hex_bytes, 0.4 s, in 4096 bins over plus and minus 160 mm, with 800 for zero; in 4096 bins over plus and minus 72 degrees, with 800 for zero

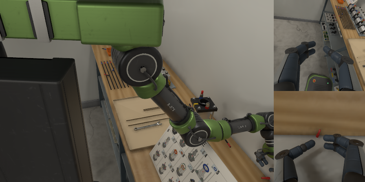R 579 842 662, 8 100 2, -38 1 93, 19, tips 0 -19 130, 12 18 130, -12 18 130. L -525 648 968, 6 65 76, 98 -18 8, 20, tips 0 19 145, 12 -18 147, -12 -18 147. Base. Camera 1780, 0 55 83, 100 -1 0

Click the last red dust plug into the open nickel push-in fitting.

815802896800800800D85800800800800800800800800800800800800800800800D85800800800800800800800800800800800800
